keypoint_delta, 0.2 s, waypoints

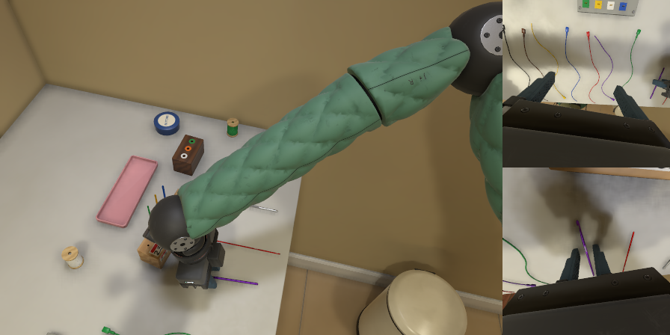R -24 739 283, 26 97 -3, 12 0 99, 25. L -149 570 7, 0 100 0, 37 0 93, 110. Camera 753, 6 80 60, 100 -7 0

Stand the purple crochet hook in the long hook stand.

R500501500504500524498500475 L500500500499500500499500500
